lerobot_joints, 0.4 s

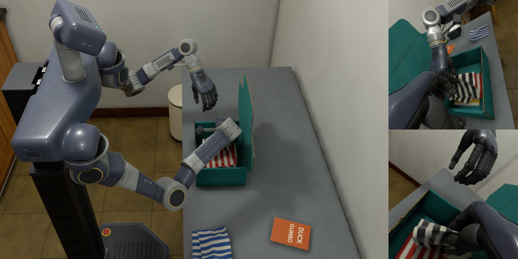R joints -14 49 -34 59 61 -68 -49, 485 194 921, 0 20 -98, 1 98 20, 1, tips 15 37 126, 21 53 126, 4 52 127, -13 47 122, -27 48 109. L joints 75 48 -54 101 82 -100 -48, 415 302 999, 3 -5 -100, -50 86 -6, 47, tips 16 -16 125, 21 -77 125, 4 -77 125, -13 -78 122, -28 -80 109. Torso joints 611. Base. Camera 357 -940 2044, 2 72 -69, 100 -3 0
{"right_j1.pos": -14.5, "right_j2.pos": 49.3, "right_j3.pos": -33.6, "right_j4.pos": 59.0, "right_j5.pos": 61.1, "right_j6.pos": -67.9, "right_j7.pos": -49.5, "right_grip.pos": 1, "right_thumb_x.pos": 15.1, "right_thumb_y.pos": 37.1, "right_thumb_z.pos": 125.8, "right_index_x.pos": 20.9, "right_index_y.pos": 53.4, "right_index_z.pos": 126.4, "right_middle_x.pos": 4.2, "right_middle_y.pos": 52.1, "right_middle_z.pos": 127.3, "right_ring_x.pos": -13.0, "right_ring_y.pos": 47.2, "right_ring_z.pos": 121.7, "right_little_x.pos": -27.2, "right_little_y.pos": 48.5, "right_little_z.pos": 109.3, "left_j1.pos": 74.9, "left_j2.pos": 48.0, "left_j3.pos": -53.7, "left_j4.pos": 100.9, "left_j5.pos": 81.8, "left_j6.pos": -99.9, "left_j7.pos": -48.1, "left_grip.pos": 49, "left_thumb_x.pos": 15.7, "left_thumb_y.pos": -15.6, "left_thumb_z.pos": 124.7, "left_index_x.pos": 20.8, "left_index_y.pos": -77.4, "left_index_z.pos": 125.1, "left_middle_x.pos": 3.6, "left_middle_y.pos": -77.3, "left_middle_z.pos": 125.0, "left_ring_x.pos": -12.6, "left_ring_y.pos": -78.2, "left_ring_z.pos": 121.6, "left_little_x.pos": -27.9, "left_little_y.pos": -80.1, "left_little_z.pos": 108.9, "t1.pos": 610.9, "forward.pos": 0.0, "left.pos": 0.0, "turn_left.pos": 0.0}

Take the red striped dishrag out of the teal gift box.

{"right_j1.pos": -14.3, "right_j2.pos": 51.1, "right_j3.pos": -33.9, "right_j4.pos": 62.4, "right_j5.pos": 59.5, "right_j6.pos": -70.9, "right_j7.pos": -44.7, "right_grip.pos": 0, "right_thumb_x.pos": 17.3, "right_thumb_y.pos": 61.2, "right_thumb_z.pos": 116.9, "right_index_x.pos": 19.9, "right_index_y.pos": 40.2, "right_index_z.pos": 121.2, "right_middle_x.pos": 4.9, "right_middle_y.pos": 43.0, "right_middle_z.pos": 122.2, "right_ring_x.pos": -12.9, "right_ring_y.pos": 47.7, "right_ring_z.pos": 121.6, "right_little_x.pos": -27.1, "right_little_y.pos": 49.2, "right_little_z.pos": 109.2, "left_j1.pos": 74.9, "left_j2.pos": 47.9, "left_j3.pos": -53.8, "left_j4.pos": 100.9, "left_j5.pos": 81.8, "left_j6.pos": -99.9, "left_j7.pos": -48.1, "left_grip.pos": 49, "left_thumb_x.pos": 16.2, "left_thumb_y.pos": -15.0, "left_thumb_z.pos": 124.7, "left_index_x.pos": 20.7, "left_index_y.pos": -76.7, "left_index_z.pos": 125.1, "left_middle_x.pos": 3.5, "left_middle_y.pos": -77.3, "left_middle_z.pos": 125.1, "left_ring_x.pos": -12.6, "left_ring_y.pos": -77.8, "left_ring_z.pos": 121.7, "left_little_x.pos": -27.8, "left_little_y.pos": -79.8, "left_little_z.pos": 108.9, "t1.pos": 610.9, "forward.pos": 0.0, "left.pos": 0.0, "turn_left.pos": 0.0}
